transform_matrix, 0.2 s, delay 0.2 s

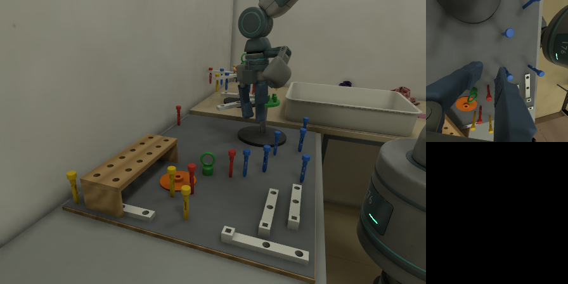R 482 -108 157, -13 8 -99, -79 60 15, 29. Base. Camera 485 648 409, 15 -90 -41, -98 -18 3
matrix: -0.605 -0.786 -0.126 0.482 -0.796 0.600 0.083 -0.108 0.010 0.151 -0.989 0.157; gripper: 0.029
base: 0.000 0.000 0.000

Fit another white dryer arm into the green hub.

matrix: -0.408 -0.903 -0.139 0.451 -0.913 0.403 0.062 -0.004 0.000 0.152 -0.988 0.124
